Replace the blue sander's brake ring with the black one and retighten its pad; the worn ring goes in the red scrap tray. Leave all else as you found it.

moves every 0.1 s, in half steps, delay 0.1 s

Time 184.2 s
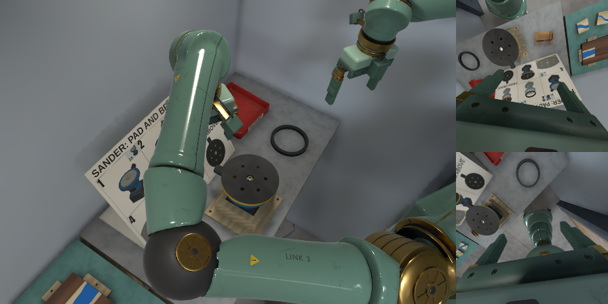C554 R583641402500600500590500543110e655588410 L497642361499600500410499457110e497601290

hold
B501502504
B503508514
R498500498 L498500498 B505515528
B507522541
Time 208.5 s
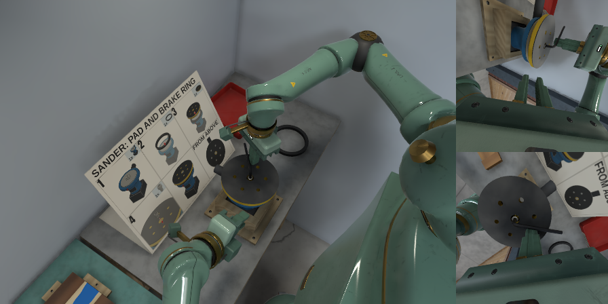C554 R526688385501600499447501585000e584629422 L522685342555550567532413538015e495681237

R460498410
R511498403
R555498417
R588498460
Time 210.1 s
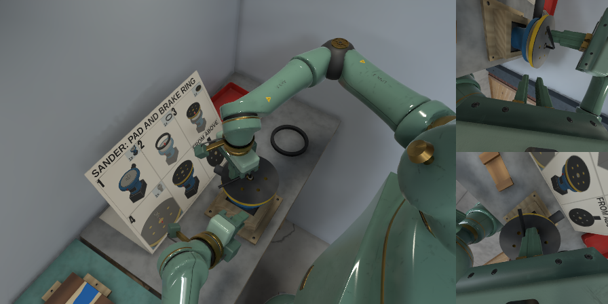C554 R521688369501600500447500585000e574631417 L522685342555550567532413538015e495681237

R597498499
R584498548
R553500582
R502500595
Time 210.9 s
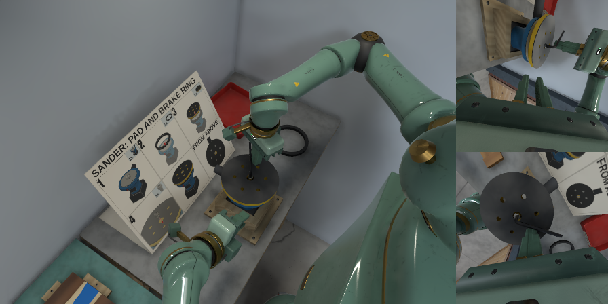C554 R528688386501600499447501585000e586630423 L522685342555550567532413538015e495681237

R445496418
R495496403e445504473
R539498408e476502488
R563498440e504506501
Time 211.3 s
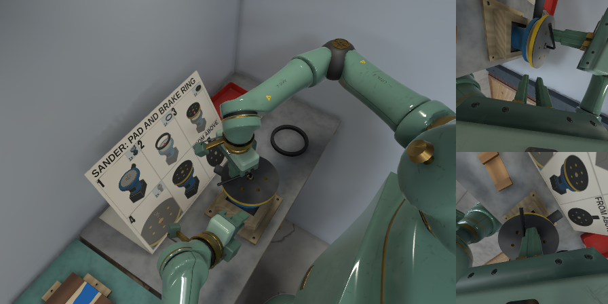C554 R520687369501600500447500585000e573631417 L522685342555550567532413538015e495681237

R566498472
R552500495
R537500504
R521500504
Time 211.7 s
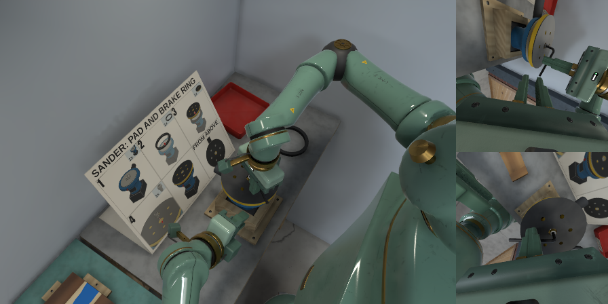C554 R532687364500600500447500585000e579632420 L522685342555550567532413538015e495681237

R511500502
R504500501500500500500
hold
hold
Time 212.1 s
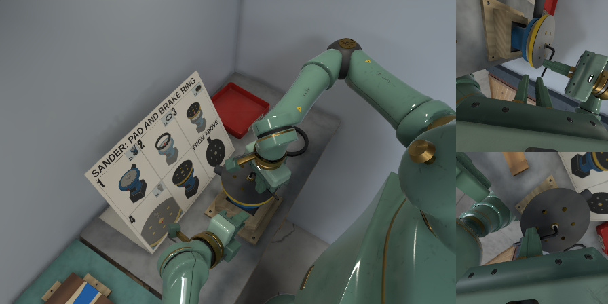C554 R534687364500600500447500585000e580632420 L522685342555550567532413538015e495681237

hold
R498494498
R493488497
R490476500
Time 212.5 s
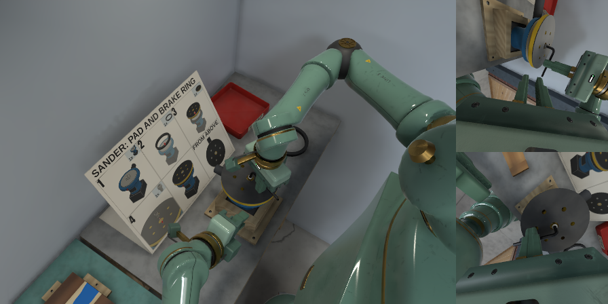C554 R534686364500600500447500585000e579631420 L522685342555550567532413538015e495681237

R485464509 L505500503500502500500
R479460530 L515498518500506502500
R477462555 L529494536500508502500
R475468576 L544492555503512504500
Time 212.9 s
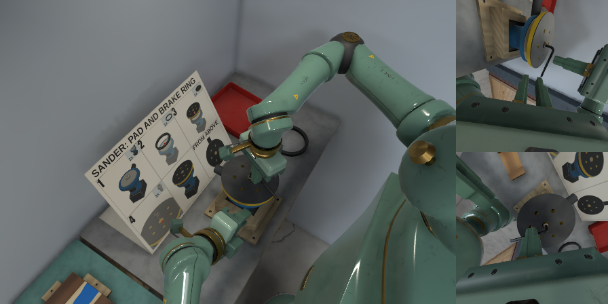C554 R529678370500600500447500585000e581626421 L525684346557550565533413537015e495681242

R472474584 L554490568503516504500
R472480582 L551490560503514504500
R474482574 L538492544503510504500
R483486554 L521496525502506502500
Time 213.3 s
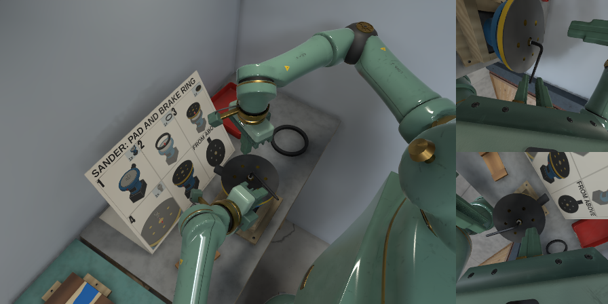C554 R523673388500600499447501585000e586622423 L535683359562550560539414532015e496681258

R490490534 L508498509
R495496515
hold
R500498498502500502500
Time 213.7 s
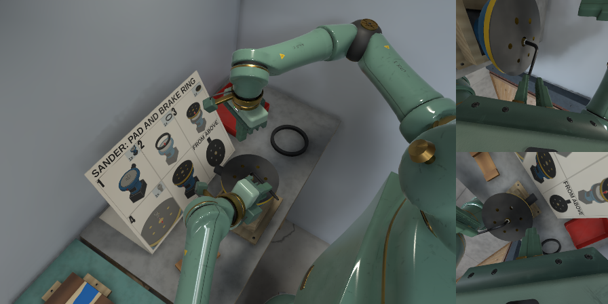C554 R522672392500600499447501585000e587621423 L536683360563550560540414531015e496681260

L502498500
hold
hold
L500500500
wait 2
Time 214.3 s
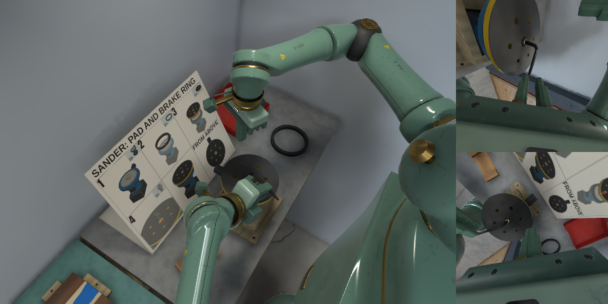C554 R522672392499600500447500585000e587621423 L536683360563550560540414531015e496681260

L504506501500504500500
L507512507502510502500
L512516512502510502500
L515516514500508500500
L514514512
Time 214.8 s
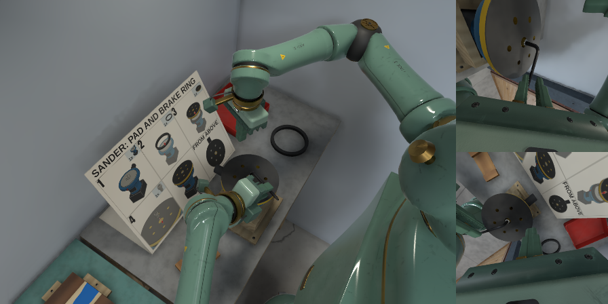C554 R522672392499600500447500585000e587621423 L538685362566550556542414528015e497682263

L512508508
L507504503
R500500500
hold
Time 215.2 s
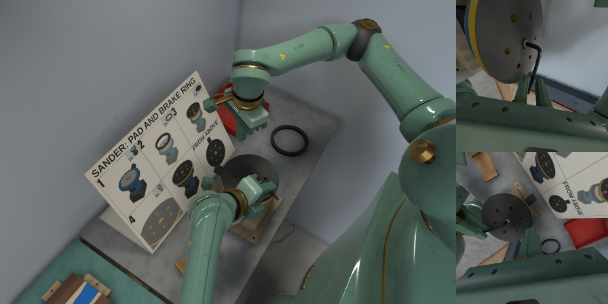C554 R522672392499600500447500585000e587621423 L540687363566550556542414527015e498682264

L500500500500500500485
hold
hold
hold
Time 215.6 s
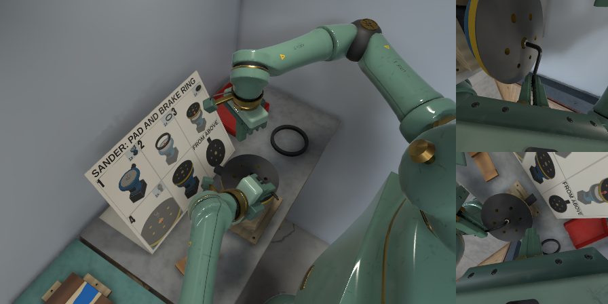C554 R522672392499600500447500585000e587621423 L540687363566550556542414527005e498682264

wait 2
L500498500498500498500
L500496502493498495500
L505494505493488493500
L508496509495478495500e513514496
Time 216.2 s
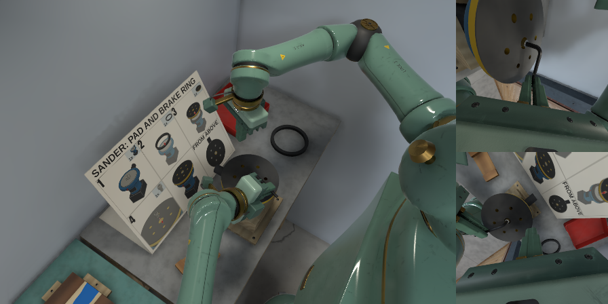C554 R522672392499600500447500585000e587621423 L540687364566550556539413532005e498682265

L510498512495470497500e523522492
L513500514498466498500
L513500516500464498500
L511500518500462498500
